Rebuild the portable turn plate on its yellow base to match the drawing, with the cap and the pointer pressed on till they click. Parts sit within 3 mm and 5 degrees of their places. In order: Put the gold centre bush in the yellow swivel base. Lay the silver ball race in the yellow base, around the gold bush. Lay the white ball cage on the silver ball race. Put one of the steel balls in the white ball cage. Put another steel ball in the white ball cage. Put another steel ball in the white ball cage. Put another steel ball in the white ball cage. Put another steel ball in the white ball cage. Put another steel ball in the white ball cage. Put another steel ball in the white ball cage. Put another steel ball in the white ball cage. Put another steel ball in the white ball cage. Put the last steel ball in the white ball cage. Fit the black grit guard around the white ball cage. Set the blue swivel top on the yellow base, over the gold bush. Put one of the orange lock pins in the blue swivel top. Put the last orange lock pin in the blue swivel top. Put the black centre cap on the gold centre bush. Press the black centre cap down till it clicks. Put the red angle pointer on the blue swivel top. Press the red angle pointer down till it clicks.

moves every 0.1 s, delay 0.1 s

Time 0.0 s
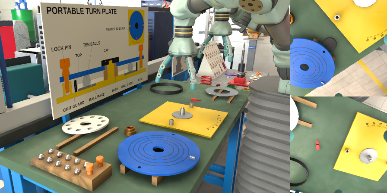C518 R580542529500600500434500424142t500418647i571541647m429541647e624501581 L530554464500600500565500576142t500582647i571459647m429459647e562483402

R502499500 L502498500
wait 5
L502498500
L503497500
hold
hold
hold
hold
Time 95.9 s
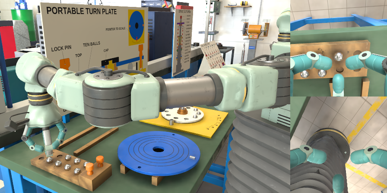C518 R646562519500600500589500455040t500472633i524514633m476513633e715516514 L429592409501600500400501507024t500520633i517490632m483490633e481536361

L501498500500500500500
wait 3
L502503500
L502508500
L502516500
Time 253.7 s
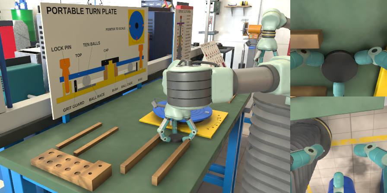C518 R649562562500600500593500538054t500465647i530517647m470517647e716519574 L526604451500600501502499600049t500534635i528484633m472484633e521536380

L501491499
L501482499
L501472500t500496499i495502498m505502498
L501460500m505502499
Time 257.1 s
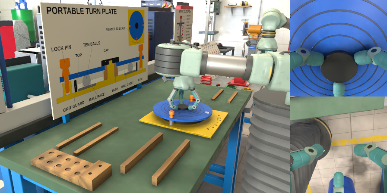C518 R649562562500600500593500538054t500465647i530517647m470517647e716519574 L539594501500600500502500600049t500533636i528484633m472484633e517530433

Lt500497499m504502499
Lt500499500i498501500m502501500
Lt500501501i500500501m500500501
L501499498t500502502i502499502m498499502
L501496498t500503504i503498504m497499504
L501492498t500506506i504498505m496498505
L501488498t500510509i506496509m494496509
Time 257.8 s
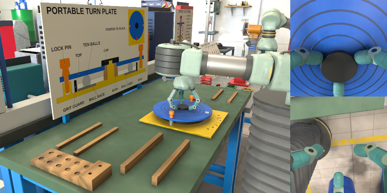C518 R649562562500600500593500538054t500465647i530517647m470517647e716519574 L539593500499600500502500600053t500534637i530483636m469483636e517530433

L500487499t500509506
L500490499
Lt500499500
hold
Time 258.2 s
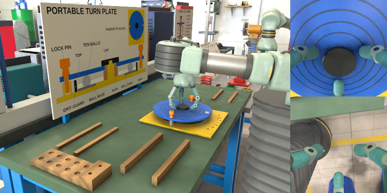C518 R649562562500600500593500538054t500465647i530517647m470517647e716519574 L539590500500600500502500600070t500544645i536479644m463479644e517528433

hold
L500498499
hold
hold
L500500500t500497496i497502495m504502495
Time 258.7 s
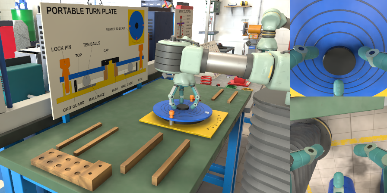C518 R649562562500600500593500538054t500465647i530517647m470517647e716519574 L539590500500600500502500600068t500542645i536479645m463479644e517528433

L499502500499500499500t500492493i490506488m511506488
Lt500489489i490506489m510506489
Lt500490492i491505493m509505493
L500502499500500500500t500494495i498501498m502501498
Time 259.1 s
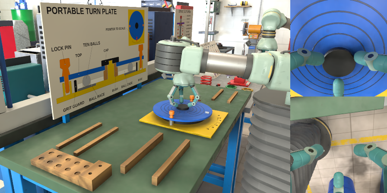C518 R649562562500600500593500538054t500465647i530517647m470517647e716519574 L538590501500600499502501600046t500532635i526485634m474485634e517528434

L500503499t500497499i497502500m503502500
L500505499t500498500i499501500m501500500
L501505499t500505503i495503498m505503498
L501506499t500501501i499501500m501501500
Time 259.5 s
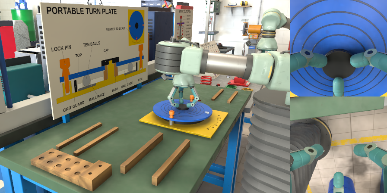C518 R649562562500600500593500538054t500465647i530517647m470517647e716519574 L538592501500600499502501600038t500527633i523487633m477486633e517529434

L501507498t500499499i499500500
L500508498t500496498i498501499m502501499
L500509498t500495498i497502498m503502498
Lm503502499
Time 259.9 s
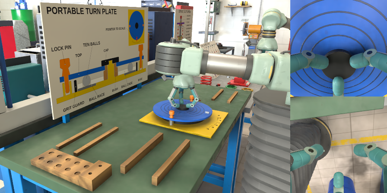C518 R649562562500600500593500538054t500465647i530517647m470517647e716519574 L538592501500600500502500600033t500526631i521488631m480488631e517529434

hold
L500507497t500498501i499501501
Lm500501501
Li500500501
Lt500499502i501500502m499500502
L500503496t500500502m498500502
L500496496t500503502i504498502m496498502
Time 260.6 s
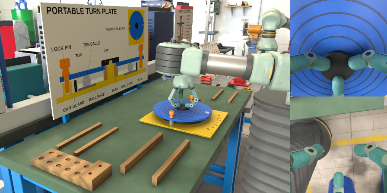C518 R649562562500600500593500538054t500465647i530517647m470517647e716519574 L538593501500600500502500600029t500524630i519489630m482489630e517530434

L500487496t500506502i507496502m493497502
L500477497t500506502i508496502m492496502
L503471505500503500500t500497500i499501500m501501500
L509473518500508500500t500493499i493504499m507504499
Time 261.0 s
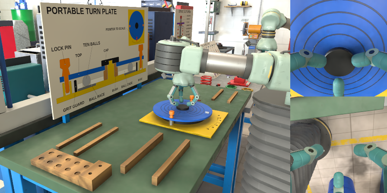C518 R648562562500600500593500538054t500465647i530517647m470517647e716519574 L538588501500600499502501600041t500529633i525486632m475486632e518526434

L515481533500514500500t500497500i496502501m504502501
L519489545500518500500t500499500i500500501m500500501
L521495552500521500500t500497499i499501499m501501499
L522498555500522500500t500501500i499500500m501500500
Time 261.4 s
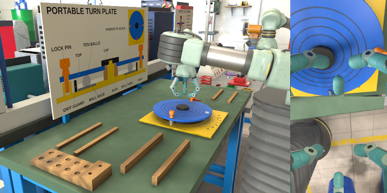C518 R649562562500600500593500538054t500465647i530517647m470517647e716519574 L543583514500600499520501598031t500524632i521488632m479488632e522522447

L523499556501523500500t500499500i496502499m504502499
L524499556501523500500t500501501i501499501m499499501
L524498556501524500500t500498500i498501499m502501499
L524498555501523500500t500499501i501499501m499499501
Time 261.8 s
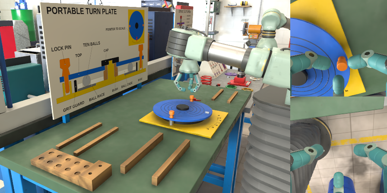C518 R649562562500600500593500538054t500465647i530517647m470517647e716519574 L551583532500600499544501590029t500523632i519489632m481489632e532521465

L523499556501523500500
L523500556501523501500
L521507550501521500500
L517519540501517501500
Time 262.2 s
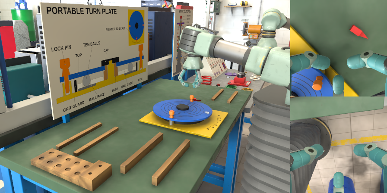C518 R649562562500600500593500538054t500465647i530517647m470517647e716519574 L557583548500600499563501578029t500523633i519488633m481488633e542521477

L511527526501512500500
L506528513
L502521504
L501512500
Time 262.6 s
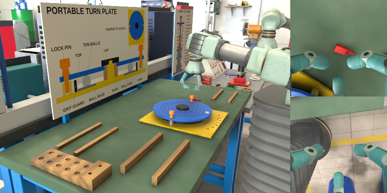C518 R649562562500600500593500538054t500465647i530517647m470517647e716519574 L561592557500600499573501569029t500523633i519488633m481488633e553527487

hold
hold
hold
hold
